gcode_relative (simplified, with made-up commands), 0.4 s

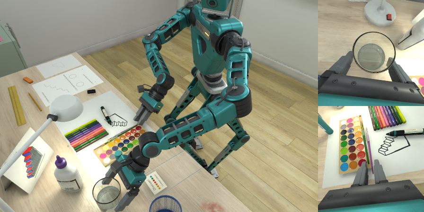R 469 236 25, 65 25 -72, 36 -93 0, 20. L 619 558 58, 64 18 -74, 28 -96 0, 94. Camera 573 927 751, -20 -71 -68, -96 27 0

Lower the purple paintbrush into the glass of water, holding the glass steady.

T1 G91 G1 X1.3 Y-0.1 Z-2.2 A0.0 B0.0 C0.0 S13.5
T2 G91 G1 X4.5 Y0.9 Z-5.3 A0.0 B0.0 C0.0 S67.0
